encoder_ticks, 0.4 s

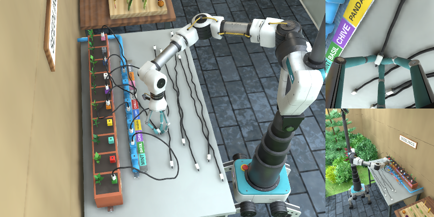R joints 79 30 -95 74 -85 68 22, 577 -21 811, -5 26 -96, -94 -33 -4, 7, tips 0 -14 198, 3 7 196, -5 8 197. Torso joints 360. Base. Camera 569 1016 2294, 0 -62 -78, -100 0 0
2944,2390,972,2893,1086,2821,2296,7,0,-14,198,3,7,196,-5,8,197,360,0,0,2048

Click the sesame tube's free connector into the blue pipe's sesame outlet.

2813,2526,1064,2988,1144,2621,2131,43,0,21,183,-28,-16,176,28,-17,176,360,0,0,2048
